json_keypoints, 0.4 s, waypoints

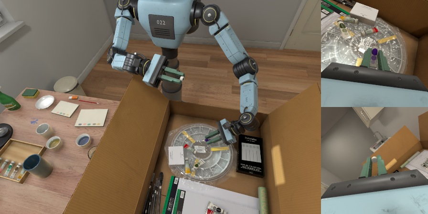R 525 229 467, 19 98 5, 88 -14 -45, 16. L 499 369 69, 34 -72 -60, -90 -43 1, 20. Camera 990 373 906, -57 -28 -77, -35 93 -8
{"right": {"points": [502.5, 110.9, 460.2, 509.1, 231.2, 474.6, 540.8, 226.0, 458.6]}, "left": {"points": [457.9, 456.0, 140.9, 481.0, 360.8, 68.9, 516.9, 377.9, 68.7]}}

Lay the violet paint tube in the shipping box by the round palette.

{"right": {"points": [508.3, 108.2, 466.3, 520.0, 227.2, 486.2, 546.4, 223.2, 465.7]}, "left": {"points": [458.0, 456.2, 127.6, 474.7, 358.1, 55.4, 523.2, 381.2, 55.2]}}
